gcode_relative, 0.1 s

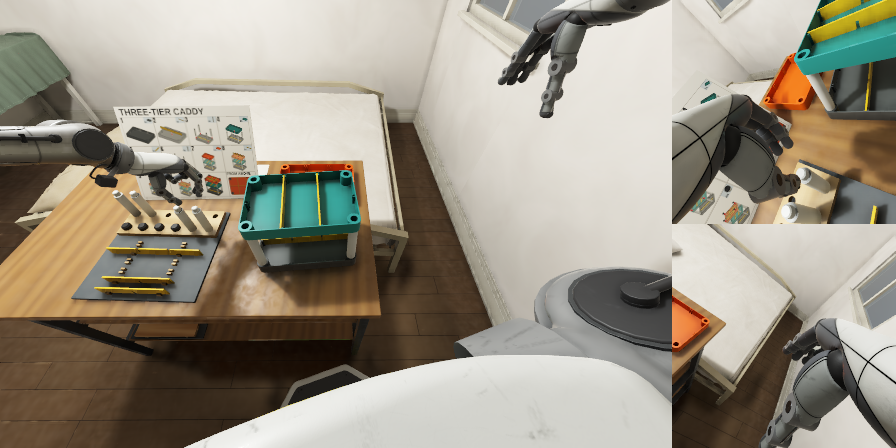R 443 -460 444, 0 0 -100, 95 -30 0, 104, tips 9 -10 133, 25 112 135, 6 113 135, -11 113 131. L 674 220 173, 0 -1 -100, -50 86 -1, 34, tips 15 -26 134, 26 -76 135, 7 -76 135, -11 -43 71. Base. Head -17 52. Camera 126 -23 626, 59 -18 -79, -30 -95 0

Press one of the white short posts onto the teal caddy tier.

T1 G91 G1 X0.4 Y0.3 Z0.0
T2 G91 G1 X0.2 Y0.1 Z-3.8 A0.0 B0.0 C0.0 S33.3
